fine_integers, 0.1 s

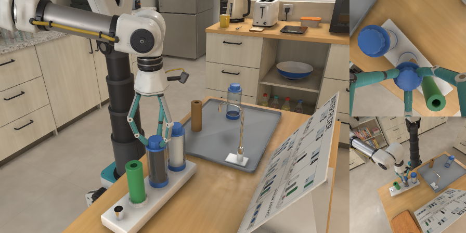R 452 -346 184, 0 0 -100, 26 -97 0, 34, tips 0 -23 199, 21 11 199, -20 13 199. Base. Camera 864 -853 609, -50 72 -48, 83 55 -3
45244,-34596,18387,-31149,-4066,35,3369,0,-2260,19864,2091,1082,19914,-1991,1267,19929,0,0,0

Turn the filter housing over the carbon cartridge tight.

45249,-34562,18393,-31003,4963,50,1837,0,-1186,19551,490,387,19414,-592,166,19428,4,-4,1
